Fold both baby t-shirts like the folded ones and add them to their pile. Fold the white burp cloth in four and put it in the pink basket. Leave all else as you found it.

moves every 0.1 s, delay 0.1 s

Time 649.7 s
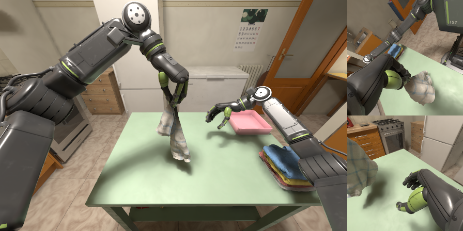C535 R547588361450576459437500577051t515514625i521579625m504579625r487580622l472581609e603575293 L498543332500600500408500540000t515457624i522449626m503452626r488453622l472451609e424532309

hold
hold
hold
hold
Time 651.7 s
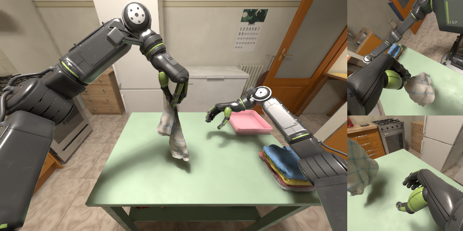C535 R547588361450576459437500577051t515514625i521579625m504579625r487580622l472581609e603575293 L498543332500600500408500540000t515457624i522449626m503452626r488453622l472451609e424532309

hold
hold
hold
hold
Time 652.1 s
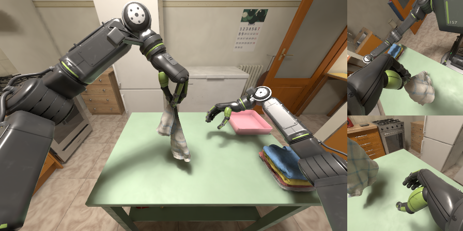C535 R547588361450576459437500577051t515514625i521579625m504579625r487580622l472581609e603575293 L498543332500600500408500540000t515457624i522449626m503452626r488453622l472451609e424532309

L499499499500498500500
L499498500500495500500e497496498
L500498501500492500500e495495497
L500497502500490500500
L501498502500489500500
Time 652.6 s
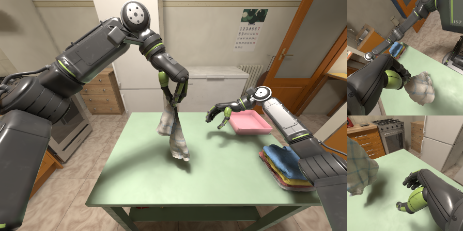C535 R547588361450576459437500577051t515514625i521579625m504579625r487580622l472581609e603575293 L499543333500600500406500534000t515457624i522449626m503452626r488453622l472451609e423530309

L501498502500488499500
L500498502500489499500
L500497503500489500500
L501497502500489500500
